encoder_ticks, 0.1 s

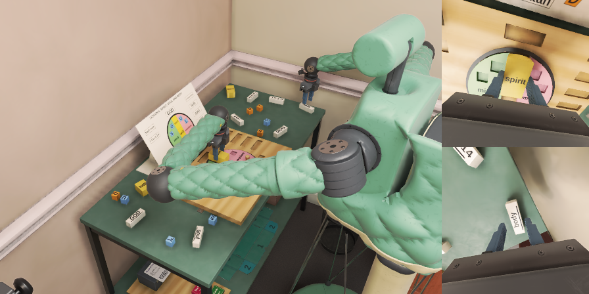R joints 36 82 -56 96 81 -70 23, 622 -709 64, 0 0 -100, -17 -99 0, 40. L joints 68 25 -88 101 -111 86 84, 704 -36 77, 0 0 -100, 15 -99 0, 45. Torso joints 773. Base. Camera -178 1064 1236, 49 -61 -62, -79 -62 0
2456,2983,1407,3137,2967,1248,2306,40,2827,2338,1041,3195,787,3024,3006,45,773,0,0,2048

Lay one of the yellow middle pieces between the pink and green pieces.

2451,2976,1404,3129,2964,1255,2285,40,2824,2335,1039,3191,783,3022,3007,35,773,0,0,2048
